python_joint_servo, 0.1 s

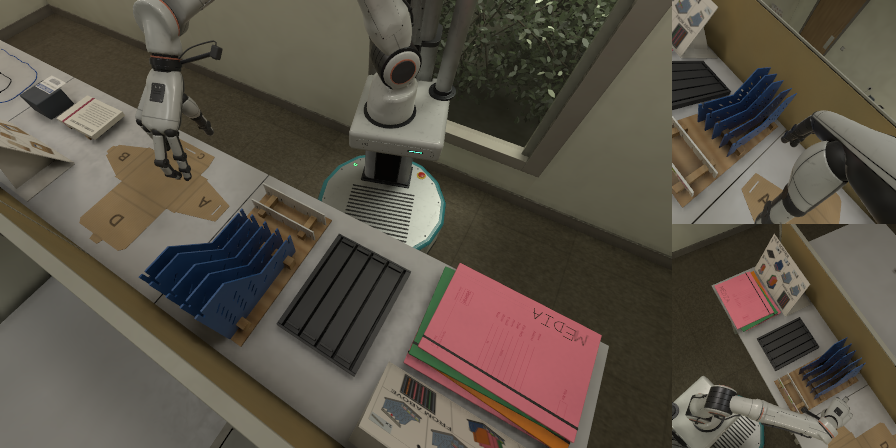R joints 60 18 94 21 65 -95, 462 -447 255, -1 1 -100, 100 -2 -1, 130, tips 22 -10 177, 34 139 180, 9 143 178, -14 57 94, -30 55 85. Torso joints 464. Base. Camera 929 84 874, -47 -17 -86, -25 97 -5
arm.servo_j([1.046, 0.307, 1.632, 0.363, 1.134, -1.659])
arm.gripper.move(0.130)
arm.move_thumb(0.022, -0.010, 0.177)
arm.move_index(0.034, 0.139, 0.180)
arm.move_middle(0.009, 0.143, 0.178)
arm.move_ring(-0.014, 0.057, 0.094)
arm.move_little(-0.030, 0.055, 0.085)
torso.move(0.464)
base.move(0.000, 0.000, 0.000)

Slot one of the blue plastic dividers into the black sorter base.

arm.servo_j([1.004, 0.304, 1.618, 0.295, 1.105, -1.496])
arm.gripper.move(0.114)
arm.move_thumb(0.022, 0.001, 0.177)
arm.move_index(0.034, 0.135, 0.178)
arm.move_middle(0.009, 0.131, 0.178)
arm.move_ring(-0.014, 0.057, 0.093)
arm.move_little(-0.030, 0.055, 0.086)
